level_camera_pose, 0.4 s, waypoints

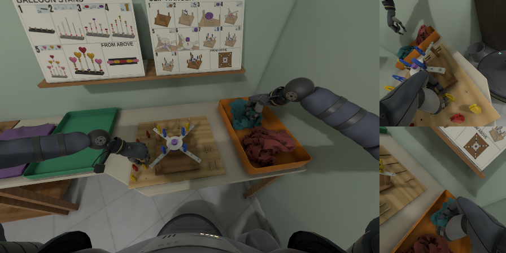R 287 415 435, 0 100 0, -32 0 95, 8, tips 15 31 125, 16 63 126, 6 44 74, -10 40 66, -21 39 60. L -218 563 262, 0 100 0, -99 0 -15, 0, tips 15 -35 124, 16 -56 125, 6 -44 70, -10 -40 61, -21 -39 55. Base. Head 0 49. Camera 636, 0 75 66, 100 0 0
R572604359500600500468500595008t500500500i500500500m500500500r500500500l500500500 L445641316500600500401500485000t500500500i500500500m500500500r500500500l500500500 B500500500 E500500

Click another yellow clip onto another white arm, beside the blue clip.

R572604359500600500468500595007 L446621316500600500401500485000t501487496i502513495m500500496r500499496l500500498
